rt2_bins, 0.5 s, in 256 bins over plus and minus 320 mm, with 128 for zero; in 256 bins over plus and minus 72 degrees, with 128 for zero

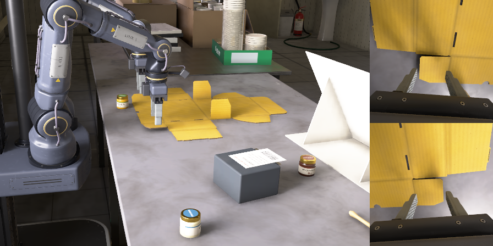R 382 -185 40, 0 7 -100, 0 -100 -7, 60. L 381 137 41, 0 -6 -100, 0 -100 6, 60. Base. Camera 135 -1556 532, 23 91 -35, 97 -23 2

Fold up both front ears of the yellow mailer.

0 128 132 124 128 128 128 115 128 124 123 128 128 128 116 128 128 128
